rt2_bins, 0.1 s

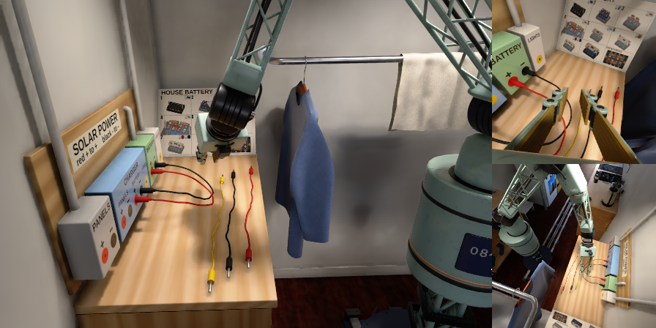R 71 -785 143, -60 -45 -66, -59 81 -1, 31. Base. Camera 935 -405 541, -87 -26 -41, -28 96 -2

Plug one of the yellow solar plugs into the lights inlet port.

0 116 131 121 128 128 111 211 128 128 128
